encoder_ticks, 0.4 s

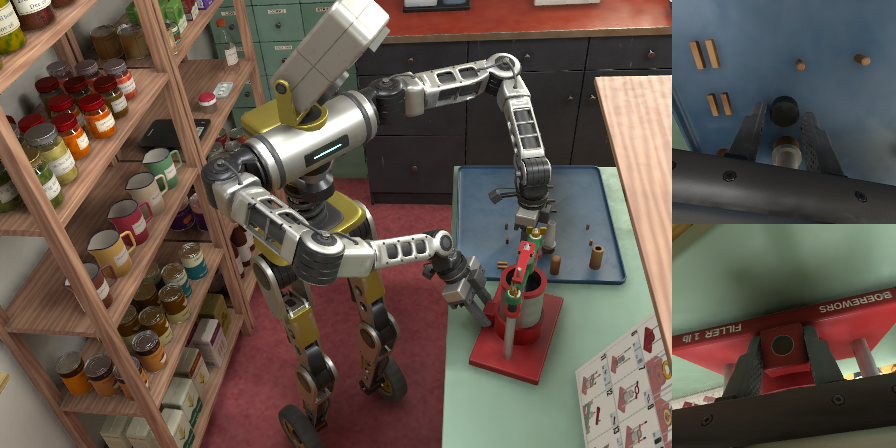R joints 86 -2 -114 85 -130 54 -99, 484 120 919, 51 26 -82, -45 89 0, 39. L joints 88 74 -110 107 -97 70 -119, 384 365 914, 0 0 -100, -44 90 0, 35. Torso joints 480. Base. Camera 1108 -613 2031, -65 39 -65, 60 79 -11
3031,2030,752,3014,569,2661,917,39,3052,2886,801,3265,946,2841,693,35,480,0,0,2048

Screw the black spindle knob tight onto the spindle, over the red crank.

3031,2031,753,3014,569,2660,916,27,3034,2879,795,3259,932,2819,699,35,480,0,0,2048
